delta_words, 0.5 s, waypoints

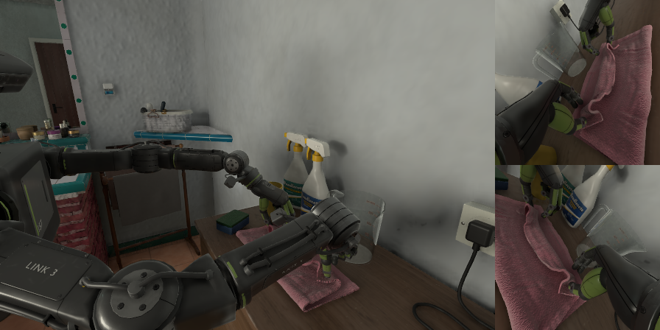R 179 393 497, 6 99 12, 45 -13 88, 26, tips 14 26 124, 23 67 125, 6 67 125, -10 40 66, -21 39 59. L 81 393 679, 13 99 -4, -93 14 33, 25, tips 15 -27 125, 24 -67 125, 7 -67 126, -10 -41 66, -22 -39 59. Camera 427, -1 29 96, 100 2 0

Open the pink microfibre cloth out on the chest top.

R right 6 up 48 near 14 ccw 2 open 3t501498500i500502500m500502500r500500500l500500500 L right 7 up 48 away 16 tipaway 0 close 1t500500500i500500500m500500500r500500500l500500500
